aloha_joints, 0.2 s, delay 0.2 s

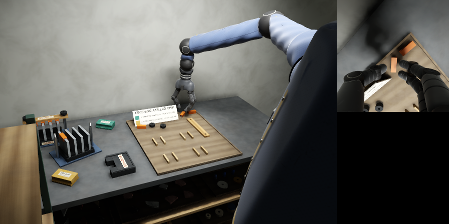R joints 99 67 -123 77 -66 8 -85, 720 -744 915, 0 0 -100, -99 -11 0, 30, tips 0 -27 177, 15 25 178, -15 25 178. Torso joints 819. Camera 97 611 1654, 41 -78 -46, -87 -49 5
[1.729, 1.169, -2.154, 1.352, -1.148, 0.147, -1.486, 0.20, 0.000, -0.027, 0.177, 0.015, 0.025, 0.178, -0.015, 0.025, 0.178, 0.819]

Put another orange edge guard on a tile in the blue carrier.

[1.675, 1.159, -2.151, 1.334, -1.100, 0.144, -1.484, 0.19, 0.000, -0.026, 0.177, 0.015, 0.025, 0.178, -0.015, 0.025, 0.178, 0.819]
